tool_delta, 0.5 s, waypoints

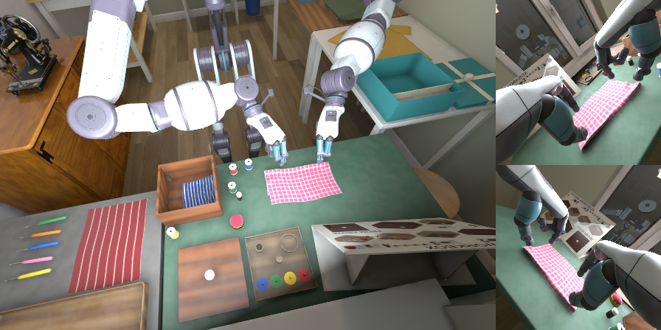R 56 658 476, 11 96 -26, 49 -28 -83, 25, tips 21 27 154, 22 90 155, 9 55 93. L 216 660 485, -2 96 -28, 22 28 94, 23, tips 21 -27 153, 22 -88 154, 9 -54 93. Base. Camera 745, -6 83 56, 100 7 0

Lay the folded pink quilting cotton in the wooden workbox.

R517523509526512438503t500499499i500501500m500500500 L497430524474513562504t500502500i500497501m500500500 B500500500
